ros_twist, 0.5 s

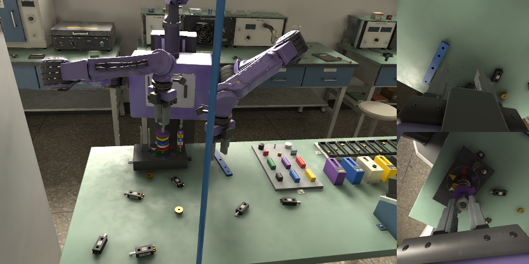R 300 -17 179, 0 0 -100, 60 80 0, 24. L 400 180 113, 0 0 -100, 62 -79 0, 52. Base. Camera 1261 72 698, -86 4 -51, 1 100 5

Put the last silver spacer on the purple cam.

right_twist: {linear: {x: -0.001, y: 0.002, z: -0.031}, angular: {x: 0.00, y: 0.00, z: 0.00}}
right_gripper: {position: 0.000}
left_twist: {linear: {x: 0.000, y: 0.000, z: 0.000}, angular: {x: 0.00, y: 0.00, z: 0.00}}
left_gripper: {position: 0.052}
cmd_vel: {linear: {x: 0.000, y: 0.000}, angular: {z: 0.000}}
